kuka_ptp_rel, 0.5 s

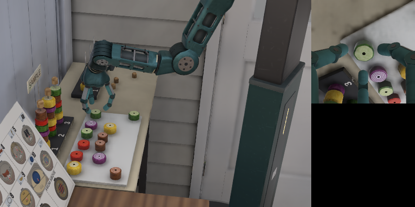R joints -40 16 87 -38 -89 -111, 441 211 56, 1 0 -100, -84 54 -1, 55, tips 0 -36 152, 31 18 153, -31 18 153. Torso joints 727. Base. Camera -451 1400 894, 42 -77 -48, -86 -51 6

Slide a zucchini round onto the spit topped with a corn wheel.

PTP_REL {A1 -0.04, A2 -0.19, A3 -5.12, A4 -0.20, A5 4.15, A6 3.31}
GRIP(38.3)
SET_thumb({thumb_x 0.0, thumb_y 8.6, thumb_z 0.8})
SET_index({index_x -7.7, index_y -5.2, index_z -0.1})
SET_middle({middle_x 8.8, middle_y -5.2, middle_z 0.1})
